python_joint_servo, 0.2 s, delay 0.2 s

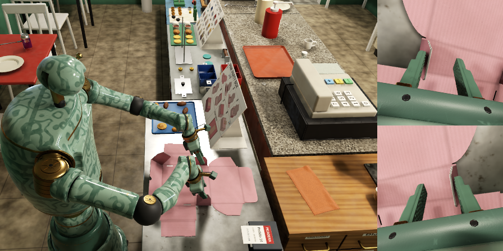R joints 87 25 -99 87 81 -71 -84, 581 -79 897, 39 13 -91, -5 -99 -16, 44. L joints 57 22 -53 87 70 -95 -105, 593 103 901, 39 -18 -90, -5 -98 18, 45. Torso joints 338. Base. Camera 393 -971 2045, 9 75 -66, 99 -10 3
right.servo_j([1.512, 0.429, -1.735, 1.522, 1.407, -1.233, -1.458])
right.gripper.move(0.044)
left.servo_j([0.994, 0.384, -0.930, 1.514, 1.225, -1.662, -1.826])
left.gripper.move(0.045)
torso.move(0.338)
base.move(0.000, 0.000, 0.000)

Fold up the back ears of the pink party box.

right.servo_j([1.350, 0.441, -1.651, 1.458, 1.270, -0.908, -1.564])
right.gripper.move(0.030)
left.servo_j([0.880, 0.358, -0.859, 1.440, 1.214, -1.347, -1.998])
left.gripper.move(0.030)
